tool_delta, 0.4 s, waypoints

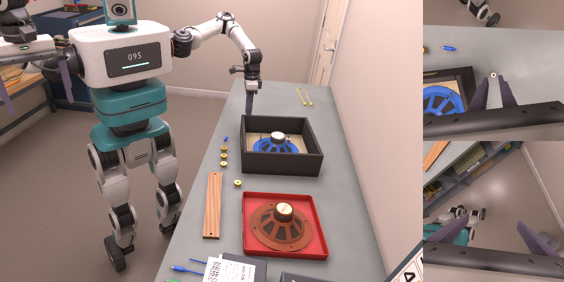R -438 356 700, 0 100 0, -82 0 -58, 128. L 180 641 1205, 0 100 0, 3 0 100, 26. Base. Camera 717, 1 55 83, 100 -2 0

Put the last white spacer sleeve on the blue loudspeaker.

R500500500 L500500554500501503500 B500500500
